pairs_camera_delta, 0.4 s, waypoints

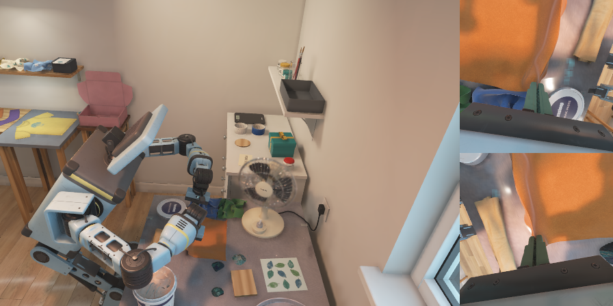R -190 390 1409, -27 72 63, 96 26 12, 2. L -179 290 1578, -28 89 36, -96 -26 -11, 2. Base. Camera 1129, 6 -85 -52

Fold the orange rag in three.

R: position x=-13 y=+20 z=+13 rotation rx=-1.4 ry=-4.2 rz=+6.0 grip=+1 | L: position x=-13 y=+20 z=+12 rotation rx=+1.9 ry=-3.4 rz=+6.4 grip=+1 | base forward=+0 left=+0 turn_left=+0.0
